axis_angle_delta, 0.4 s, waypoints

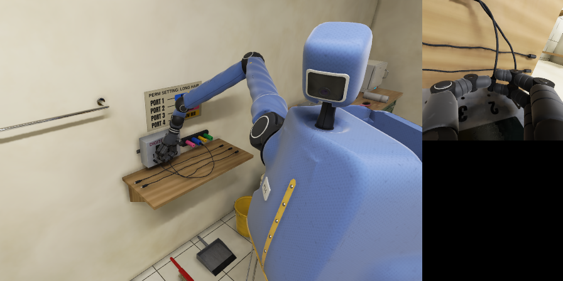R 461 -828 962, 31 16 -94, 69 64 34, 4, tips 0 -14 158, 15 13 159, -15 12 160. Base. Camera 418 520 1778, -15 -88 -45, -99 15 3

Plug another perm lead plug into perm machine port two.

position: 0.8 -1.2 0.1; rotation: -0.94 -0.08 -0.34 0.1; gripper: 0.0; thumb: 0.0 1.0 -0.6; index: 0.0 -0.7 -0.4; middle: 0.0 -1.0 -0.5
base: 0.0 0.0 0.0
